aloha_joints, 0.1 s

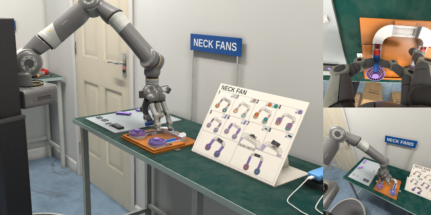R joints 27 45 -40 101 22 57 6, 368 -466 864, 0 0 -100, -26 -97 0, 10, tips 0 -19 158, 30 94 176, 0 14 160, -30 95 176. Torso joints 740. Camera -985 -1645 1378, 75 62 -24, 64 -77 1
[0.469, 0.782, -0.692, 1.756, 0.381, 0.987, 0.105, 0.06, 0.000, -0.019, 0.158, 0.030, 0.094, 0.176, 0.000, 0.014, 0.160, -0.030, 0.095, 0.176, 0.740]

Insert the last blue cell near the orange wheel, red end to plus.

[0.480, 0.804, -0.675, 1.759, 0.408, 0.957, 0.100, 0.00, 0.000, -0.009, 0.152, 0.030, 0.094, 0.176, 0.000, -0.001, 0.152, -0.030, 0.095, 0.176, 0.740]
